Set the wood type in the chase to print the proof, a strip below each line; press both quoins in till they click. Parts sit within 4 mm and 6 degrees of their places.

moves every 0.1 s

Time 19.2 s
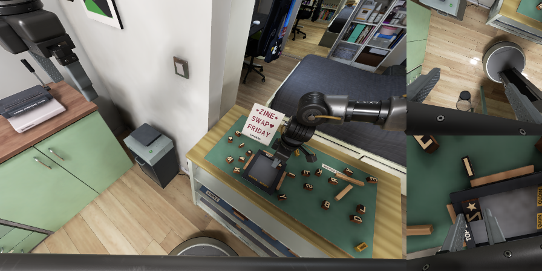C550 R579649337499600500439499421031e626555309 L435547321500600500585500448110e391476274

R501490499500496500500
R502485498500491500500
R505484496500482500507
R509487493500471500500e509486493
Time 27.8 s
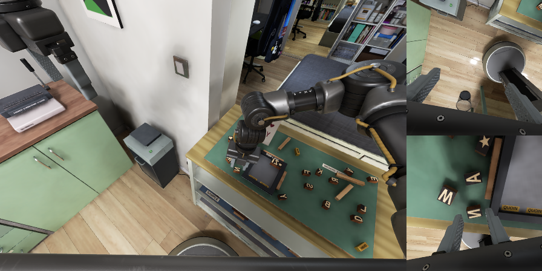C550 R537645330500600500596500470038e592550327 L435546321500600500585500448110e391475274

hold
hold
R500503500
R500506500
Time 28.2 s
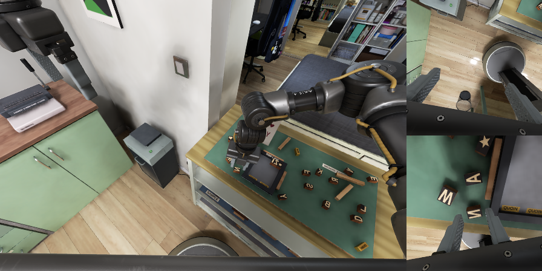C550 R537645330499600500596500471038e592551327 L435546321500600500585500448110e391475274

R500510500
R499512500
R500510500
R500506500
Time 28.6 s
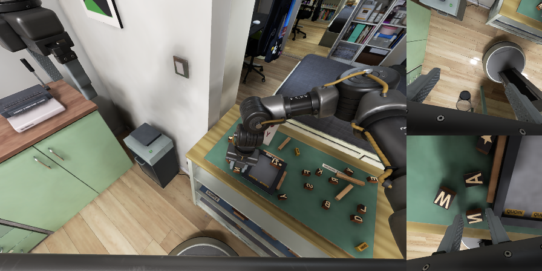C550 R537649330499600500596500471038e591554327 L435546321500600500585500448110e391475274

hold
R500501500
hold
R500500500500501500476
hold
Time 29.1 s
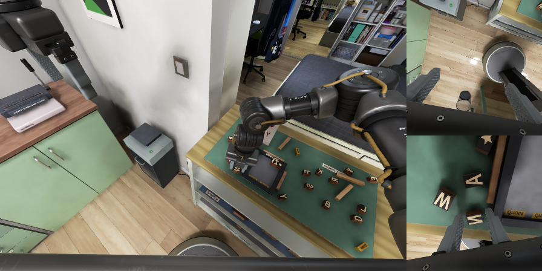C550 R537650330499600500596500470038e591554327 L435546321500600500585500448110e391475274

hold
hold
hold
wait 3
R500496499
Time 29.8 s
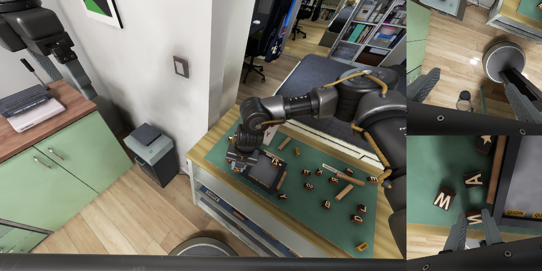C550 R537650330499600500595501470026e591554327 L435546321500600500585500448110e391475274

R501490500500499500500
R502483501500498500500
R505478502500495500500
R514479504500486500500
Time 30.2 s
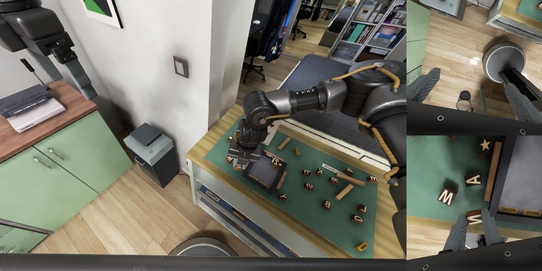C550 R538643331499600500597501475026e593550326 L435546321500600500585500448110e391475274

R525482508500475500500
R539490512500462500500
R548496515500454500500e538488484
R554500517500448500500e538487482
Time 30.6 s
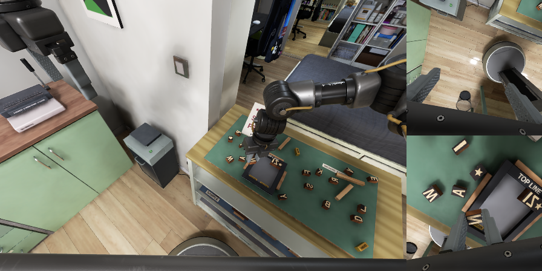C550 R554639336499600500596501527026e605544322 L435546321500600500585500448110e391475274

R553501517500448500500
R545504514501455500500
R536507511501463500500
R523507507500476500500
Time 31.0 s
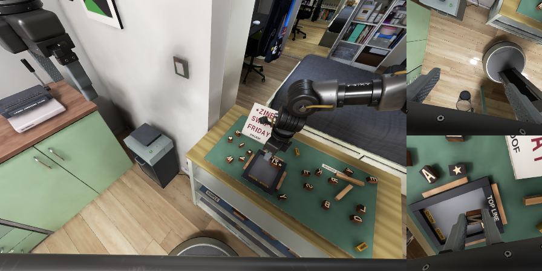C550 R570642341499600500566500575026e616542316 L435547321500600500585500448110e391476274

R512506505500487500500
hold
R501501500
hold
hold
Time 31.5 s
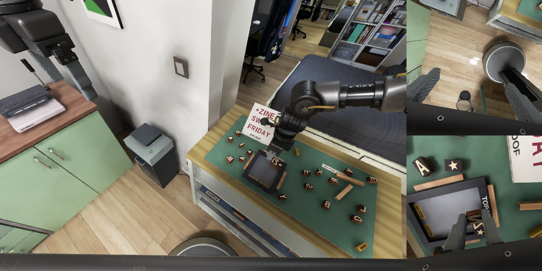C550 R572643342499600500561500579026e618543315 L435547321500600500585500448110e391476274

hold
R499503500
R498507500
R499511500
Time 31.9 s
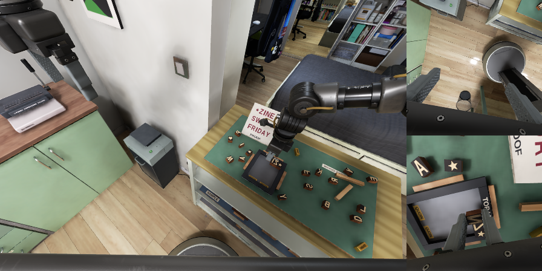C550 R572644342499600500561501579026e618544315 L435547321500600500585500448110e391476274

R500513500
R501512500
R501510500
R502506500
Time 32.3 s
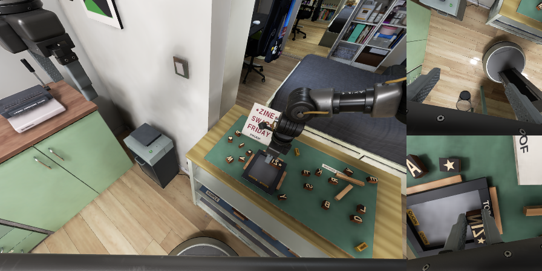C550 R572649342499600500561501579026e617547315 L435547321500600500585500448110e391476274

R502503500
R502501500
hold
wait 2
R501500500500499500510
